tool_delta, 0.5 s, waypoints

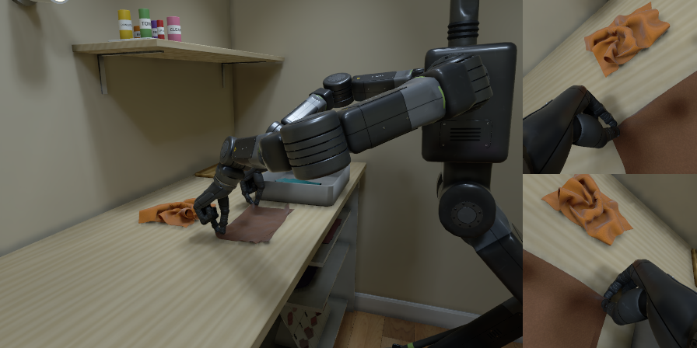R -29 369 1144, 11 99 -10, -92 14 37, 0, tips 15 41 123, 16 55 124, 7 45 63, -10 43 56, -22 41 51. L -118 368 922, 14 99 0, 91 -13 -38, 0, tips 15 -38 125, 17 -52 126, 6 -45 63, -10 -43 56, -22 -42 51. Base. Camera 1191, 0 24 97, 100 2 0

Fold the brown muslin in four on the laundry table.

R500508498500500500514t500484502i498514502m500499510r500497509l501498507 L500491498500500500514t499514500i498482500m500499509r500503509l501503507 B500499500
